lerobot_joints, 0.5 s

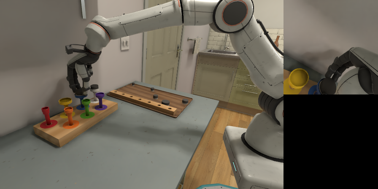R joints -5 36 68 -40 51 30, 844 21 979, 4 -1 -100, 91 -41 4, 39, tips 20 37 176, 34 97 177, 9 98 177, -15 61 80, -31 59 73. Torso joints 441. Base. Camera 405 593 1248, 24 -89 -39, -96 -27 3
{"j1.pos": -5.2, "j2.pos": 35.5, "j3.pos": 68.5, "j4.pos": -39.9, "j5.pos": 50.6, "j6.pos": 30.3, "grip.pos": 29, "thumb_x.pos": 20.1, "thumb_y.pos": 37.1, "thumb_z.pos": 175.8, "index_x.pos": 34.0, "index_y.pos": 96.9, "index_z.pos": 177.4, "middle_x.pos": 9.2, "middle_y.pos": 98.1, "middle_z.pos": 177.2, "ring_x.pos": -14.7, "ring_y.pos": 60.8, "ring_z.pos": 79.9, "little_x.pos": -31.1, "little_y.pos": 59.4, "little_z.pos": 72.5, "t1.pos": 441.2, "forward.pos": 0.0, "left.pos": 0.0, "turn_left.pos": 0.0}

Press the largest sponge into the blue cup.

{"j1.pos": -5.3, "j2.pos": 36.8, "j3.pos": 70.6, "j4.pos": -40.5, "j5.pos": 47.5, "j6.pos": 33.3, "grip.pos": 18, "thumb_x.pos": 24.0, "thumb_y.pos": 67.0, "thumb_z.pos": 167.6, "index_x.pos": 31.8, "index_y.pos": 82.5, "index_z.pos": 173.6, "middle_x.pos": 8.8, "middle_y.pos": 83.2, "middle_z.pos": 172.3, "ring_x.pos": -14.2, "ring_y.pos": 60.4, "ring_z.pos": 79.2, "little_x.pos": -30.2, "little_y.pos": 59.3, "little_z.pos": 72.9, "t1.pos": 439.9, "forward.pos": -0.1, "left.pos": 0.0, "turn_left.pos": 0.0}
